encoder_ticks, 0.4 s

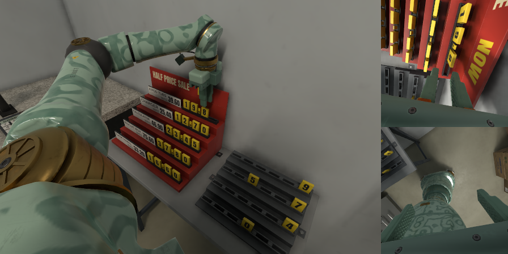R joints 135 41 -80 117 -97 133 -144, 313 -153 427, 0 0 -100, 0 -100 0, 110. L joints 118 76 -104 92 -124 110 -93, 470 497 233, 10 3 -99, 95 30 10, 22. Torso joints 325. Base. Head 56 38. Camera 119 72 553, 44 65 -62, 83 -56 0
3579,2511,1138,3383,949,3557,412,110,3386,2916,863,3092,642,3295,991,22,325,0,0,2048,2686,2484

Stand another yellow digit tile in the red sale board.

3577,2512,1138,3385,949,3556,413,110,3361,2899,858,3286,657,3274,1208,22,326,0,0,2048,2685,2484
